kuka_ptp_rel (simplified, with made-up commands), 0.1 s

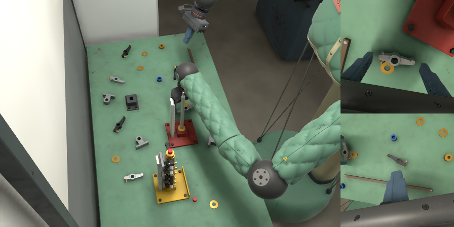R joints 91 77 -124 133 44 -49 -127, 562 -358 941, 40 15 -90, 34 -94 0, 0. L joints 50 17 -83 98 51 -89 1, 618 -116 794, 0 0 -100, 97 23 0, 90. Torso joints 820. Base. Camera 856 728 1981, -12 -56 -82, -98 20 0

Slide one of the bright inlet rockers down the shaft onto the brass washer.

L: PTP_REL {A1 -0.15, A2 -0.03, A3 -0.08, A4 -0.24, A5 -0.16, A6 0.23, A7 -0.11}
